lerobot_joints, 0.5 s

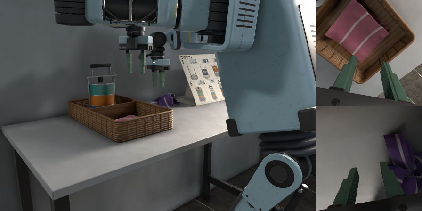R joints 107 6 -97 71 90 -85 -25, 528 5 133, 0 -2 -100, 100 0 0, 36. L joints 113 57 -86 127 96 -95 10, 380 241 224, 0 0 -100, -86 -50 -1, 40. Torso joints 468. Base. Camera -379 793 304, 74 -64 -22, -66 -76 0
{"right_j1.pos": 107.1, "right_j2.pos": 5.6, "right_j3.pos": -96.6, "right_j4.pos": 71.1, "right_j5.pos": 90.4, "right_j6.pos": -84.5, "right_j7.pos": -24.6, "right_grip.pos": 33, "left_j1.pos": 112.7, "left_j2.pos": 57.4, "left_j3.pos": -86.3, "left_j4.pos": 126.7, "left_j5.pos": 96.0, "left_j6.pos": -94.7, "left_j7.pos": 9.8, "left_grip.pos": 36, "t1.pos": 468.4, "forward.pos": 0.0, "left.pos": 0.0, "turn_left.pos": 0.0}

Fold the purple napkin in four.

{"right_j1.pos": 103.1, "right_j2.pos": 0.3, "right_j3.pos": -99.5, "right_j4.pos": 61.3, "right_j5.pos": 81.8, "right_j6.pos": -76.6, "right_j7.pos": -26.9, "right_grip.pos": 33, "left_j1.pos": 112.7, "left_j2.pos": 57.4, "left_j3.pos": -86.3, "left_j4.pos": 126.7, "left_j5.pos": 96.0, "left_j6.pos": -94.7, "left_j7.pos": 9.8, "left_grip.pos": 36, "t1.pos": 468.3, "forward.pos": -0.1, "left.pos": 0.1, "turn_left.pos": 0.0}
